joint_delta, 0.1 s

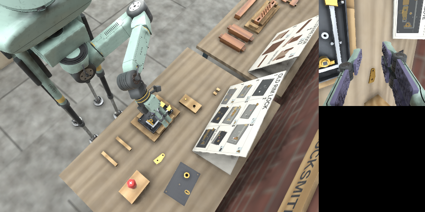R joints -82 108 70 139 101 76 -157, 666 59 103, 62 10 -78, 78 0 62, 34. Torso joints 596. Base. Camera 847 -228 930, -26 36 -90, 78 63 3

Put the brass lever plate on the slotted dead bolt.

R603496539432508485457500 B500500500
